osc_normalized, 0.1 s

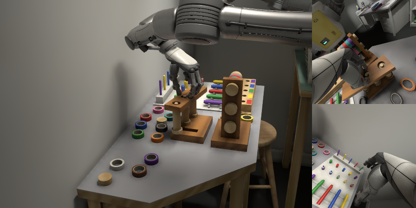R 546 -293 245, 0 0 -100, 100 0 0, 104, tips 9 -10 133, 25 112 135, 7 113 135, -11 113 131. L 563 83 136, 0 0 -100, 98 -20 0, 26, tips 15 -30 134, 25 -72 135, 7 -72 135, -11 -44 72. Base. Camera 317 1044 558, 31 -85 -42, -95 -32 -5

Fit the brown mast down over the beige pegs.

[-0.003, 0.000, 0.001, 0.000, 0.000, 0.000, -1.00, 0.000, 0.000, 0.000, 0.000, 0.000, 0.000, 0.000, 0.000, 0.000, 0.000, 0.000, 0.000, 0.002, 0.003, -0.047, 0.000, 0.000, 0.000, 0.48, 0.000, 0.000, 0.000, 0.000, 0.000, 0.000, 0.000, 0.000, 0.000, 0.000, 0.000, 0.000, 0.000, 0.000, 0.000]
